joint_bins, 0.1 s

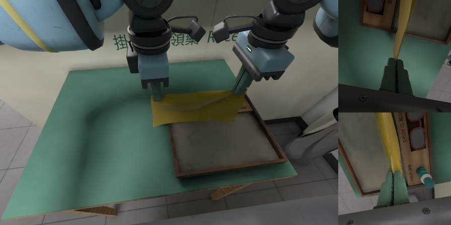R joints 139 49 -86 114 104 -98 -24, 468 -215 160, 1 0 -100, 100 2 1, 2. L joints 138 12 -85 94 103 -96 -6, 471 -9 161, 0 0 -100, -100 0 0, 2. Torso joints 278. Base. Head -7 53. Camera 227 -9 410, 60 -7 -80, -12 -99 0

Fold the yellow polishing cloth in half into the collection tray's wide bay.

128 136 127 127 127 126 118 1 128 118 128 117 127 128 127 3 128 128 128 128 128 128
